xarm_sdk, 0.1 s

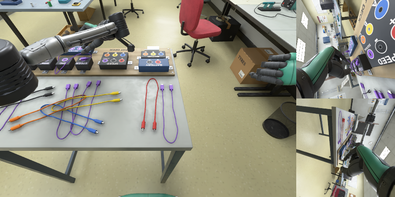R 483 -344 133, 80 21 -56, -26 97 0, 12, tips 15 27 124, 15 66 125, 7 43 74, -10 40 66, -21 39 60. L 686 271 99, -22 80 -55, -96 -29 -4, 12, tips 15 -27 124, 15 -66 125, 7 -43 74, -10 -40 66, -21 -40 59. Base. Head 0 40. Camera 162 -3 399, 64 0 -77, 0 -100 0
right.set_servo_cartesian([482.9, -343.7, 133.0, -180.0, 56.1, -165.1])
right.set_gripper_position(110)
right.move_thumb(14.9, 27.1, 124.1)
right.move_index(15.5, 65.6, 125.1)
right.move_middle(6.6, 43.3, 74.0)
right.move_ring(-9.7, 40.4, 66.1)
right.move_little(-21.0, 38.6, 59.7)
left.set_servo_cartesian([685.9, 271.3, 99.2, -175.7, 56.2, -69.8])
left.set_gripper_position(110)
left.move_thumb(14.9, -27.5, 124.5)
left.move_index(15.1, -66.4, 125.2)
left.move_middle(6.5, -43.5, 74.0)
left.move_ring(-9.7, -40.4, 65.8)
left.move_little(-21.1, -39.6, 59.3)
base.move(0.0, 0.0, 0.0)
head.move(0.0, 39.9)

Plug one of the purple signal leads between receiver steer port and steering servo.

right.set_servo_cartesian([483.6, -341.9, 133.4, -179.7, 56.0, -164.9])
right.move_thumb(15.0, 27.0, 124.1)
right.move_index(15.4, 65.8, 125.0)
right.move_middle(5.7, 43.4, 73.8)
right.move_ring(-9.7, 39.9, 66.5)
right.move_little(-20.7, 38.6, 59.7)
left.set_servo_cartesian([686.5, 273.2, 98.0, -175.9, 56.1, -69.9])
left.set_gripper_position(113)
left.move_thumb(14.8, -27.6, 124.5)
left.move_index(14.6, -66.3, 124.9)
left.move_middle(6.5, -43.4, 74.6)
left.move_ring(-9.8, -40.8, 64.9)
left.move_little(-20.8, -39.5, 59.3)
base.move(0.3, 0.8, 0.0)
head.move(0.2, 39.8)
